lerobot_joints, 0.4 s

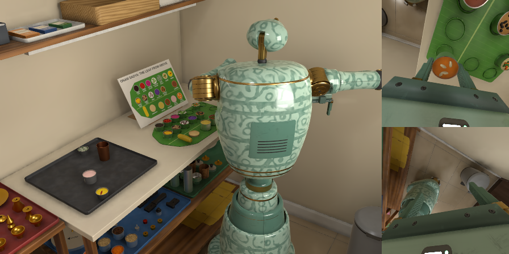R joints 36 87 -44 128 107 -95 69, 339 -389 92, 0 0 -100, 0 -100 0, 110. L joints 76 6 -66 62 102 -121 58, 573 45 91, 0 0 -100, 55 84 0, 56. Torso joints 304. Base. Camera -1391 404 994, 88 -6 -47, -8 -100 -3
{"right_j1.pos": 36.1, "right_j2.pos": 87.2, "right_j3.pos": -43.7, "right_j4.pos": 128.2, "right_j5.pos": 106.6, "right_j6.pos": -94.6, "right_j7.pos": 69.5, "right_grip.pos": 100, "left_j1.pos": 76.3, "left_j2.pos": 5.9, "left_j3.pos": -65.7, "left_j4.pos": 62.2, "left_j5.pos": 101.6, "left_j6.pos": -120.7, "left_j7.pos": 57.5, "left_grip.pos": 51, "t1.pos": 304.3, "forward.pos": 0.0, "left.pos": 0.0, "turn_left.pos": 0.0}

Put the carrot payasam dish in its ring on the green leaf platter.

{"right_j1.pos": 36.1, "right_j2.pos": 87.2, "right_j3.pos": -43.7, "right_j4.pos": 128.2, "right_j5.pos": 106.5, "right_j6.pos": -94.6, "right_j7.pos": 69.4, "right_grip.pos": 100, "left_j1.pos": 74.9, "left_j2.pos": 5.5, "left_j3.pos": -65.9, "left_j4.pos": 61.3, "left_j5.pos": 99.2, "left_j6.pos": -118.6, "left_j7.pos": 55.9, "left_grip.pos": 42, "t1.pos": 304.3, "forward.pos": 0.0, "left.pos": 0.0, "turn_left.pos": 0.0}
